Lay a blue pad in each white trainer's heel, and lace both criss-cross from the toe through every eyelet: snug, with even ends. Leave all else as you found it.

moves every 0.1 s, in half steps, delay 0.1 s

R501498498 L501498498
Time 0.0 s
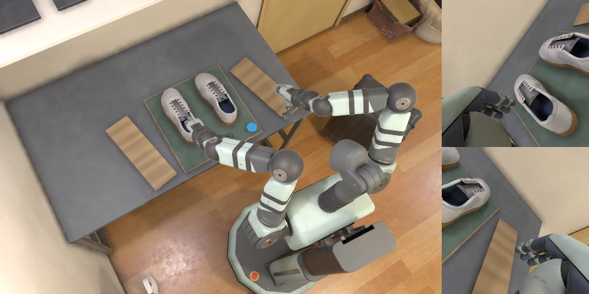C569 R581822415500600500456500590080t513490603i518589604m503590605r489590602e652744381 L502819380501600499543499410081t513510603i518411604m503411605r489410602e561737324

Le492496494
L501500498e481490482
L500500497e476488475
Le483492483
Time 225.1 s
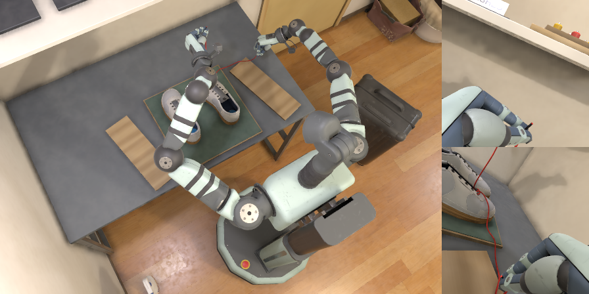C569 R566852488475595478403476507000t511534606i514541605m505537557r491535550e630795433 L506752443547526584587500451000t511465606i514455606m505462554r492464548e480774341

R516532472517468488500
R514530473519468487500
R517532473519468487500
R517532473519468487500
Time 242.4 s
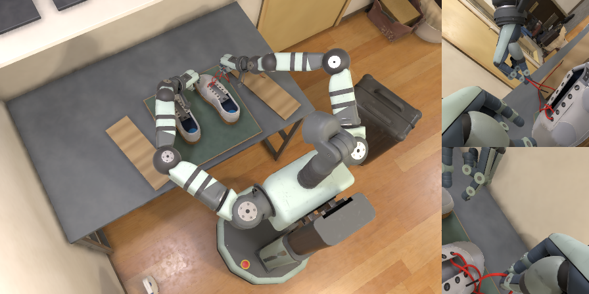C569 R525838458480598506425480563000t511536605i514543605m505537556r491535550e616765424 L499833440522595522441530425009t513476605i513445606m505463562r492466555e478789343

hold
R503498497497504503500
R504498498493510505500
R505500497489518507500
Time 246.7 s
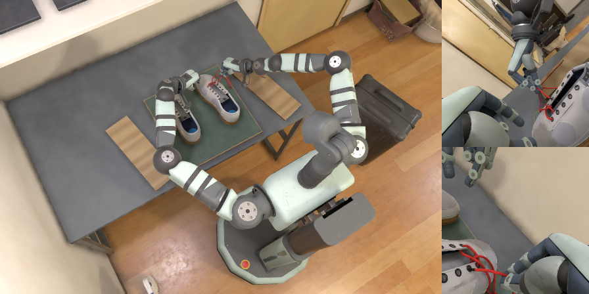C569 R526848459465593494423475559000t511536605i514543605m505537556r491535550e622775429 L499833440522595522441530425009t513476605i513445606m505463562r492466555e478789343

R495504491503488503500
R495504488
R494504485e495512503
R494504485
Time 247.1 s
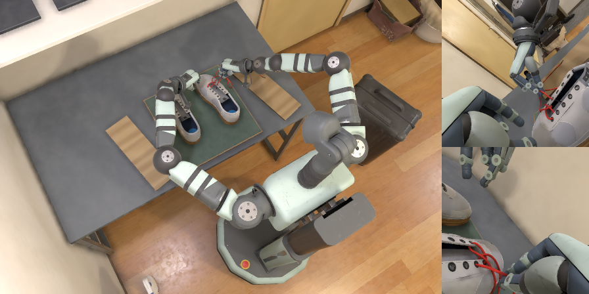C569 R525850458464593493418472550000t511536605i514543605m505537556r491535550e621777430 L499833440522595522441530425009t513476605i513445606m505463562r492466555e478789343

R496502489 L501500498
R498502490 Le504510508
R499500494
hold
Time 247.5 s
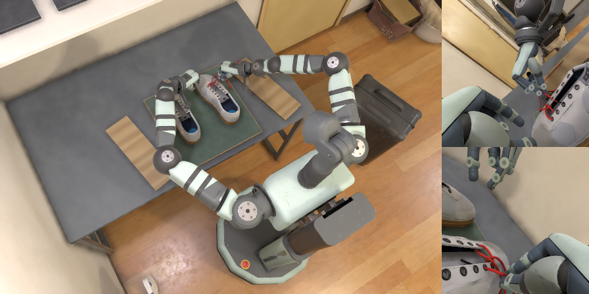C569 R523851456464593493418472550000t511536605i514543605m505537556r491535550e621778430 L499833440522595522441530425009t513476605i513445606m505463562r492466555e478789343

hold
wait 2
Rt502505499i501497499m500500501r500499501
Rt501497499i499504500m500500504r500499504
Rt501492499i499509500m500500505r500499505
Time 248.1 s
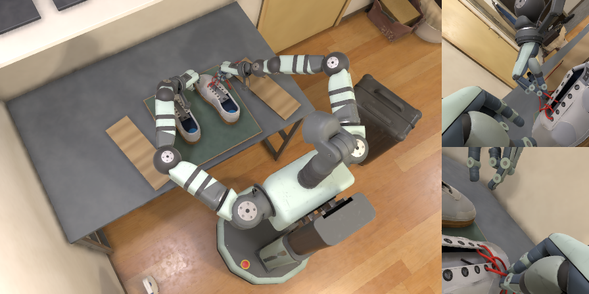C569 R523851456464593493418472550000t512535605i514543605m505537557r491535550e621778430 L499833440522595522441530425009t513476605i513445606m505463562r492466555e478790344

Rt501491499i499511500m500500505
Rt501492499i499509499r500500503
Rt500496500i499504500
hold
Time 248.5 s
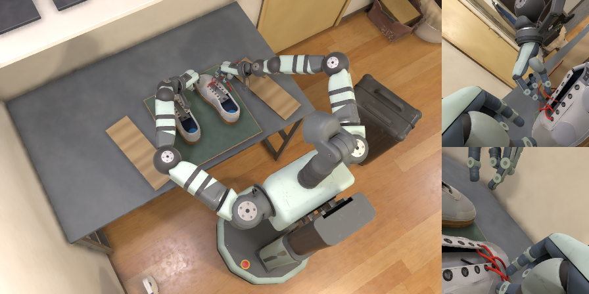C569 R523851456464593493418472550005t513527604i513552605m505537562r491534555e621778430 L499833440522595522441530425009t513476605i513445606m505463562r492466555e478790344

R501496498
R501488498
R501476498501500498500
R499470494503504497500
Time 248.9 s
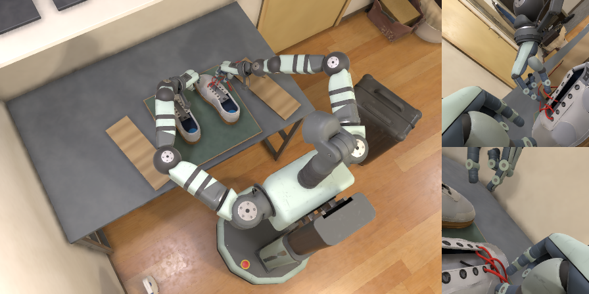C569 R523850456464593493418472550006t513526605i513553606m505537562r491534556e621778430 L499833440522595522441530425009t513476605i513445606m505463562r492466555e478790344

R496470489505510491500
R491478482506518484500
R489486478508524478500
R486492476509526476500
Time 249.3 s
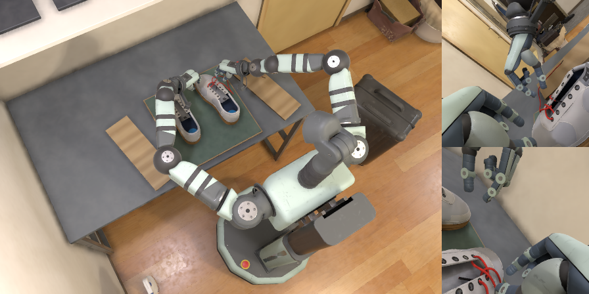C569 R522845454472596499421477556006t513526605i513552606m505537562r491534556e618771428 L499833440522595522441530425009t513476605i513445606m505463562r492466555e478790344

R486496476509526476500
R488496477509528474500
R489496475509528474500
R488496477510528475500
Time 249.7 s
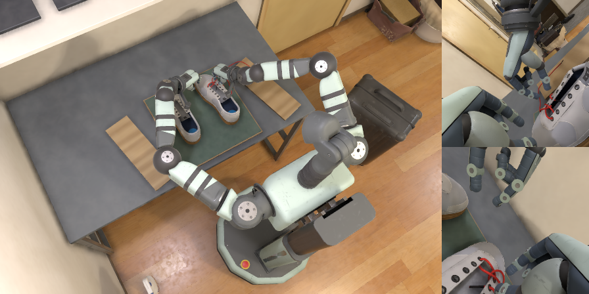C569 R520844450491599508430487570006t513526605i513552606m505537562r491534556e604764420 L499833440522595522441530425009t513476605i513445606m505463562r492466555e478790344

R489498478508524478500
R493504484506518484500
R498510490505510491500
hold
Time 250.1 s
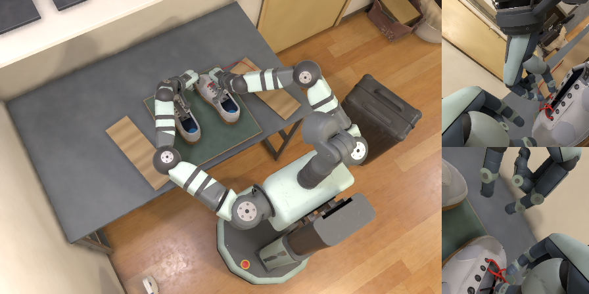C569 R518844446505599513439493579006t513526605i513552606m505537562r491534556e590763411 L499833440522595522441531425009t513476605i513445606m505463562r492466555e478790344

R504502501501502498500
hold
R503500497
Rt500503500i500497500
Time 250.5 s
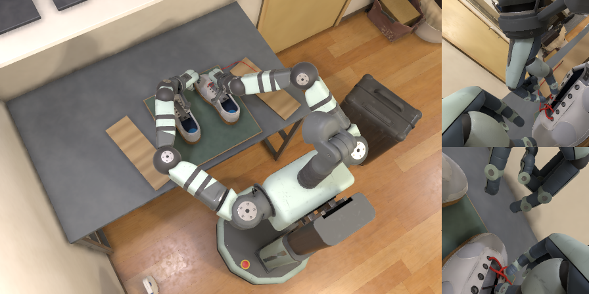C569 R518846446507599514441493580006t513526605i513552606m505537562r491534556e588764410 L499833440522595522441530425009t513476605i513445606m505463562r492466555e478790344

R503500497503498497500t501504499i501495499r500500499
R501500498504496493500t500507498i501493498m500500497r500500497
R500502497507492485500t500501500i500499500m500499500r500499500
R499506494512488479500i500502501m500500501
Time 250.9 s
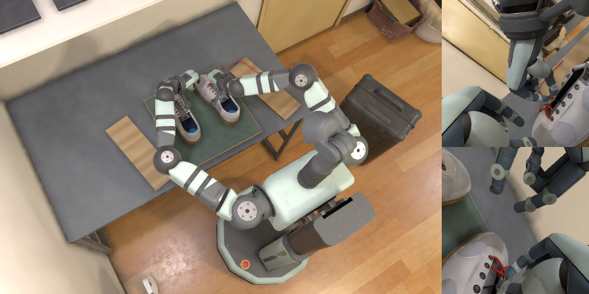C569 R518846446511598516439494579000t513531603i514547604m505537561r491534554e586764409 L499833440522595522441530425009t513476605i513445606m505463562r492466555e478790344

R499508492515486476500
R499508492516486474500
R499510494515486476500
R501512496512488479500e473526486
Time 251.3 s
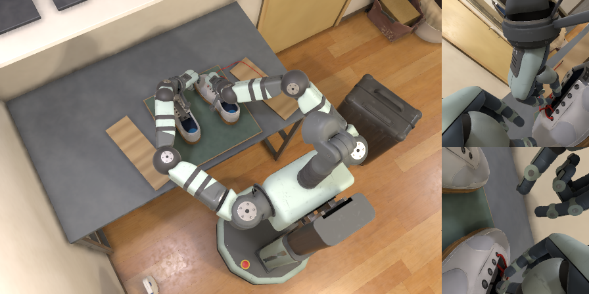C569 R518848445526593528430498572002t513529604i514550606m505537563r491533556e580766403 L499833440522595522441531425009t513476605i513445606m505463562r492466555e478790344

R504512498507494488500e486528501
R506512499504496493500e494524508
R507512504
R507512504
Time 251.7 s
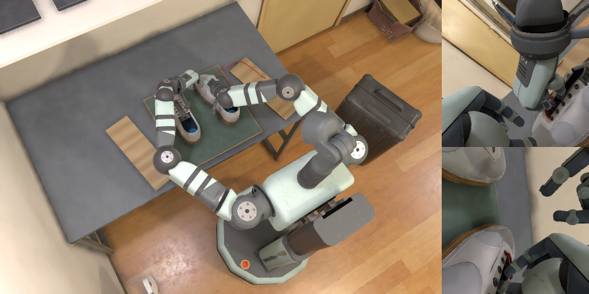C569 R518850445532588534427501568002t513529604i514550606m505537563r491533556e577770402 L499833440522595522441530425009t513476605i513445606m505463562r492466555e478790344

R507512504
R507512504
R507512504
R506512502
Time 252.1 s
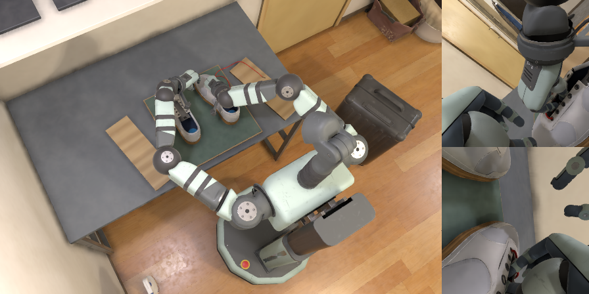C569 R519853446532588534427501568002t513529604i514550606m505537563r491533556e577771403 L499833440522595522441531425009t513476605i513445606m505463562r492466555e478790344

hold
hold
hold
hold
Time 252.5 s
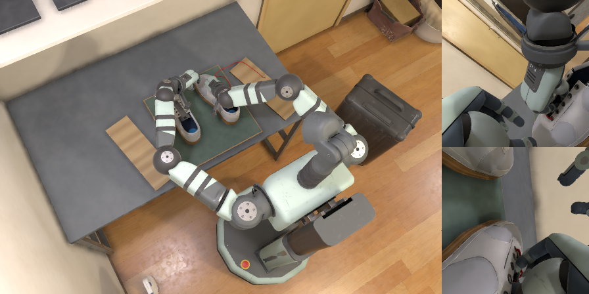C569 R519854446532588534427501568002t513529604i514549606m505537563r491533556e577772403 L499833440522595522441531425009t513476605i513445606m505463562r492466555e478790344

Ri499501499
R504500501
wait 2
Ri500500501
hold
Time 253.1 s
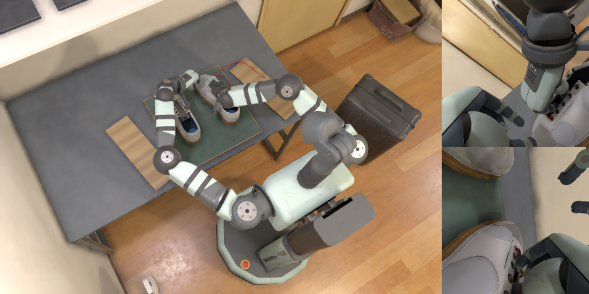C569 R519855446532588534427501568002t513529604i513550605m505537563r491533556e577772404 L499833440522595522441531425009t513476605i513445606m505463562r492466555e478790344

Rt500502500
Rt500505500i500497500
Ri501494500
Rt500505500
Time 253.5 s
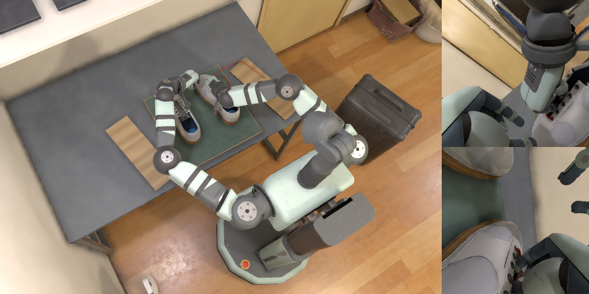C569 R519855446532588534427501568000t513531605i513549606m505537563r491533556e577772404 L499833440522595522441531425009t513476605i513445606m505463562r492466555e478790344

R504500498t500505500i501493499
Rt500505500i501493498
Rt500505500i501493498
R501496498497500503500t500505499i500497499
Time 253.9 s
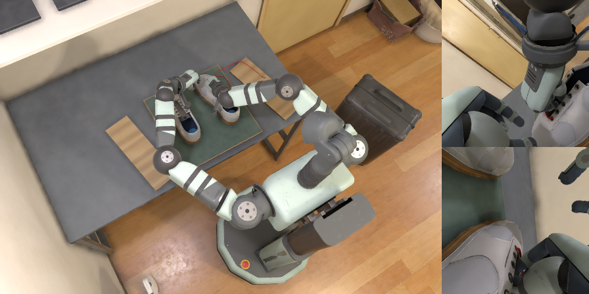C569 R520855446532588534427501568000t513535605i514544606m505537563r491533556e577772404 L499833440522595522441530425009t513476605i513445606m505463562r492466555e478790344

R501494498494498508500t501506498i501493498m500500498r500501499
R503492497489498514500t500507498m500500497r500500498
R503490497486496517500t501507498r500500497
R503488497481494520500m500500497
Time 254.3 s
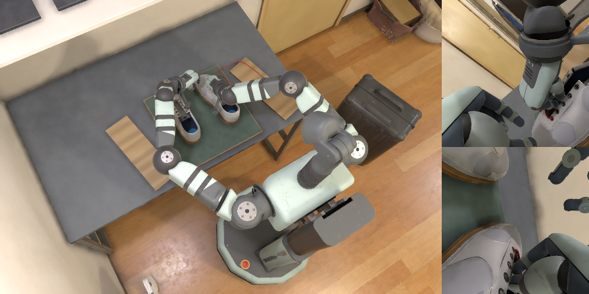C569 R519854446526592529426500567000t512536605i514543606m505537561r491534554e580771406 L499833440522595522441531425009t513476605i513445606m505463562r492466555e478790344

R503486497477490522500i501493498r500500498
R504484498478488523500m500500498r500501498
R504482501477488525500
R504478501478488526500
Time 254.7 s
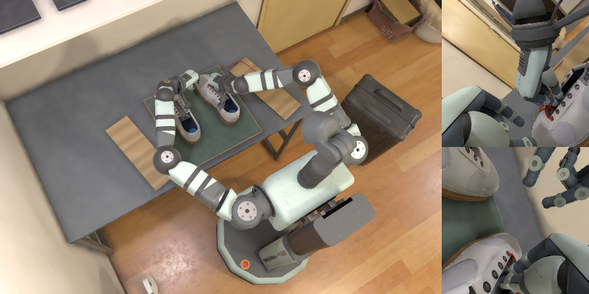C569 R519851445509598516422497562000t512536605i514543605m505537558r491534551e591767414 L499833440522595522441531425009t513476605i513445606m505463562r492466555e478790344

R505474504478488526500
R503470503481488526500
R503472503484490523500
R503478500488492518500
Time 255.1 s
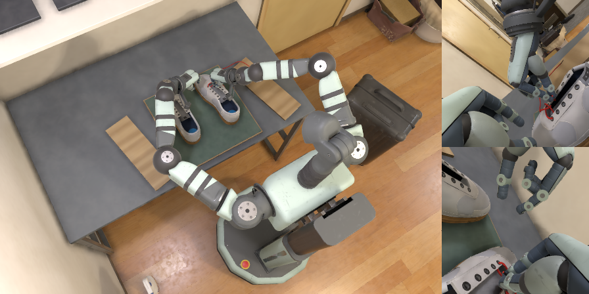C569 R518846445490599502418491556000t512536605i514543605m505537558r491534551e604767422 L499833440522595522441530425009t513476605i513445606m505463562r492466555e478790344

R503486500491494511500
hold
R503498500499500502500
Rm500500499
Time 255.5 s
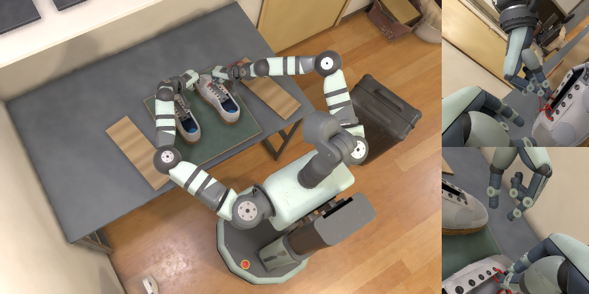C569 R518843445483599496417488554000t512536605i514543605m505537558r491534551e610768424 L499833440522595522441530425009t513476605i513445606m505463562r492466555e478790344

Ri501493498
R501498498499500502500i501492497
R503494500496502505500t501508497
R506488502494506508500r500500499
R508480506487510515500
